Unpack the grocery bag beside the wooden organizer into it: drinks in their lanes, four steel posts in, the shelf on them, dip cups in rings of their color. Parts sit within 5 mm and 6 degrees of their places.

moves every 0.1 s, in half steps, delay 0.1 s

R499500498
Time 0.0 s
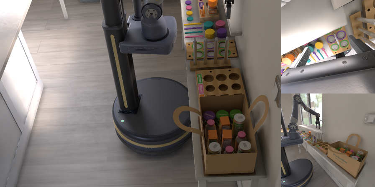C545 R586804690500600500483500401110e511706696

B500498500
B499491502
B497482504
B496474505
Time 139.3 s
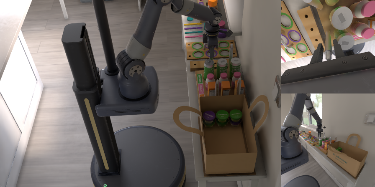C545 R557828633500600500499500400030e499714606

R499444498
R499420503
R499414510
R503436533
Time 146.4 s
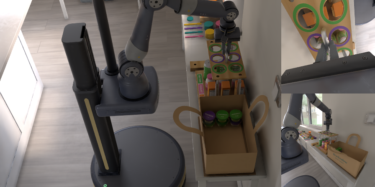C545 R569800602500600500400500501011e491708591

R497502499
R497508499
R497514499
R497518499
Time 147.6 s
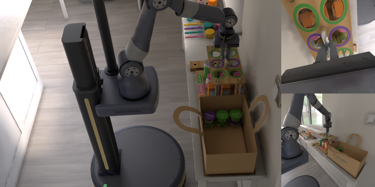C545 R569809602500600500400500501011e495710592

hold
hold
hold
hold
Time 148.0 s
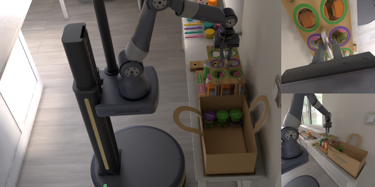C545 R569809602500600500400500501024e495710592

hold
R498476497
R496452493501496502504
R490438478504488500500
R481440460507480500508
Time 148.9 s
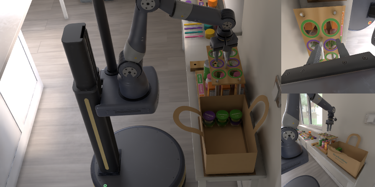C545 R560799583496599512405500468045e485706584

R453546400517450509500
R451550401515450510508
R453554405513450511500
R455562408512452512505
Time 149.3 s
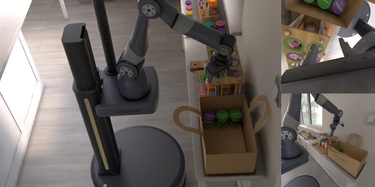C545 R550810561484597520424501435061e491709574

R461574418509458511500
R469586435508468509500
R483594464503482505500
R495594487498492501500
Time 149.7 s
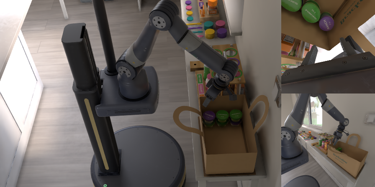C545 R544826548473594521440501420066e500715566

R497576499
R498552501
R498526501500500500500
hold
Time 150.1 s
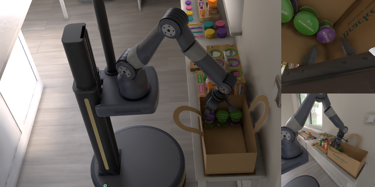C545 R543841547472594520442500419066e508722561

R500498500
hold
hold
hold
R499518503
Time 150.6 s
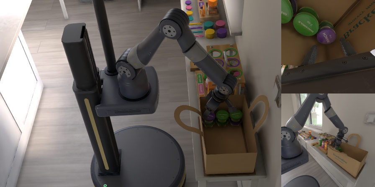C545 R543841547472594520442500419066e509723561

R498536504
R498536504
R498526501
R498514501
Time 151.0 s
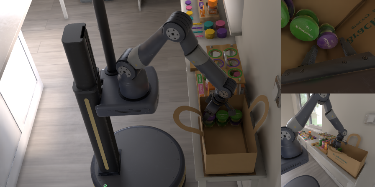C545 R543848548472594520442500419066e513726559

hold
hold
R500498500500500500490
hold
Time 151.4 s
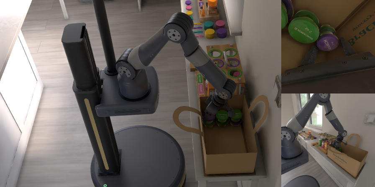C545 R543848548472594520442500419064e513726559

hold
R498500501500500500497
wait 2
R497500499500500500496
R497500499500500500509
R498500501500500500490
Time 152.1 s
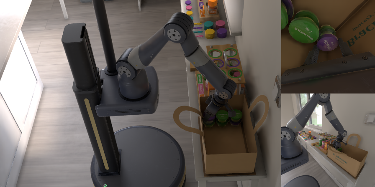C545 R543848548472594520442500419056e513726559

R500500500500500500509
R500500500500500500490
R498500501499500498490
hold
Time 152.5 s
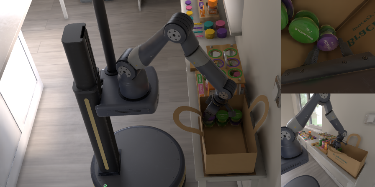C545 R543848548472594520442500419056e513726559

R500500500500500500500
hold
hold
R497500499500500500508
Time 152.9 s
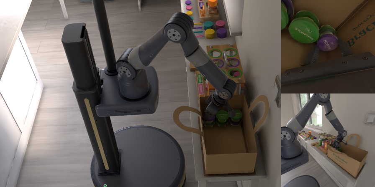C545 R543848548472594520442500419056e513726559

hold
hold
hold
R498474501
R498442501
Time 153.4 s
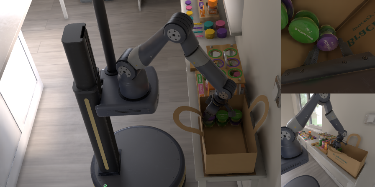C545 R543848548472594520442500419056e512725559

R500408500
R501386502
R502378515500496500500
R506378534500490500500
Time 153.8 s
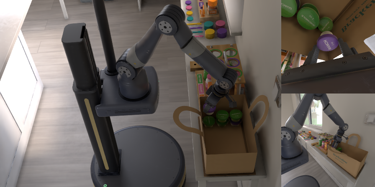C545 R544827548472594520442500418056e500715566

R515390556500484500500
R521404578501480502500
R525420594501474502500
R530432601500472500500
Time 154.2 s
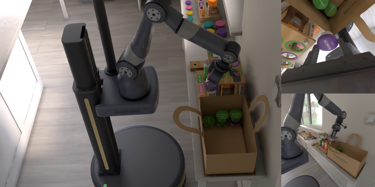C545 R547804562470594515454500411056e493709577

R531444607502470499500
R531454612503470501500
R529470608501470502500
R528492598500472500500
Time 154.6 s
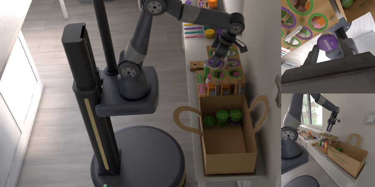C545 R554792587467594508476500403056e494709586

R522530577502480499500
R516562551502488499500
R508568525502492499500
R502554508
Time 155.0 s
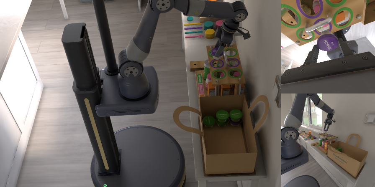C545 R558798601466594503489499401056e500712591

R498528501
hold
hold
hold
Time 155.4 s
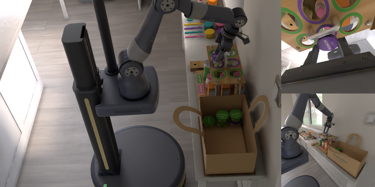C545 R559806602466594503490500400056e502714592

R499502498
R497508499
R497512499
R499514498
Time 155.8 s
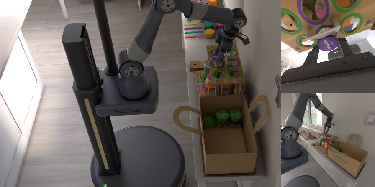C545 R558807602466594503490500400056e503714592

R499516498
R497518499
R497520499
R499520498
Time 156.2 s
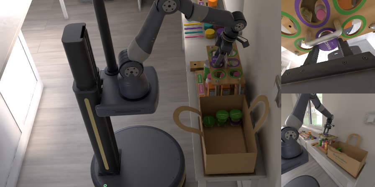C545 R558812602466594503490500400056e505715592

R499518498
R499518498
hold
hold
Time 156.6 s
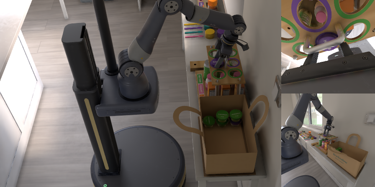C545 R559815602466594503490500400056e506716592

R497500499500500500508
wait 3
R499500498500500500510
R499500498500500500507
hold
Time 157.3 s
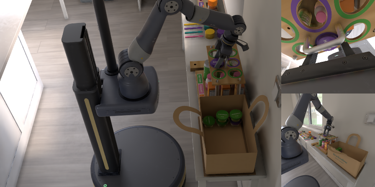C545 R558815602466594503490500400065e506716592

hold
hold
hold
hold
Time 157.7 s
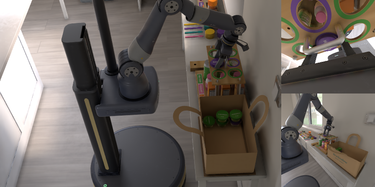C545 R558815602466594503490500400063e506716592

R499478498
R498456489501496497500
R499452459500484488500
R501462427499472479500
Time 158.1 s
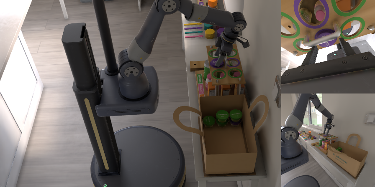C545 R559809600468595503493500400063e504715592

R500476402502462471500
R501488392504458467500
R501496411503466473500
R502500433502474480503
